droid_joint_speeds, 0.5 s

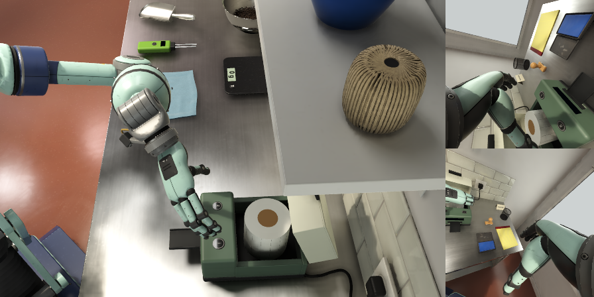R joints 136 14 -85 110 -80 94 -84, 382 46 407, 0 0 -100, 100 0 0, 96, tips 15 -12 123, 21 106 124, 4 106 125, -13 107 122. L joints 34 59 -14 118 49 -75 -26, 574 387 199, 46 46 -76, -71 70 0, 96, tips 15 25 116, 21 -118 117, 4 -118 118, -12 -118 114. Torso joints 461. Camera 915 84 923, -44 45 -78, 73 68 -2

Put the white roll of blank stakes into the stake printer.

[0.00, 0.00, 0.00, 0.00, 0.00, 0.00, 0.00, 0.00, 0.000, 0.000, 0.000, 0.000, 0.000, 0.000, 0.000, 0.000, 0.000, 0.000, 0.000, 0.000, 0.14, -0.01, -0.01, 0.33, 0.03, -0.33, 0.26, 0.00, 0.000, 0.000, 0.000, 0.000, 0.000, 0.000, 0.000, 0.000, 0.000, 0.000, 0.000, 0.000, 0.000]
